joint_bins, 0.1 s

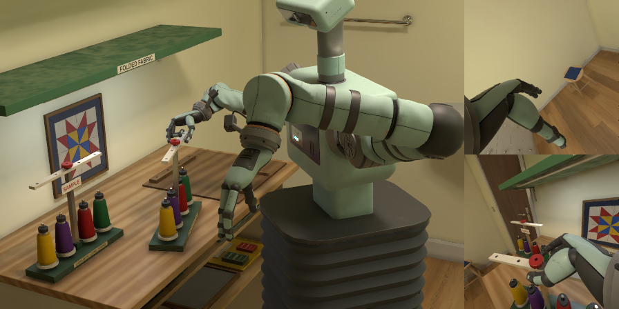R joints -35 43 45 122 117 -65 43, 292 -438 282, 35 75 -56, 91 -42 1, 22, tips 13 17 104, 12 67 105, 5 36 62. L joints 3 110 18 101 113 -102 92, 409 522 470, 0 0 -100, -71 -71 0, 81, tips 13 10 103, 18 -89 104, 3 -90 105. Torso joints 322. Base. Camera 705 1481 948, -27 -90 -34, -95 30 -3

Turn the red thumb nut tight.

129 129 128 125 129 128 127 61 128 128 128 128 127 128 128 128 128 128 129 128 128 128 129 128 255 128 128 128 128 128 128 128 128 128 128 128 128 128
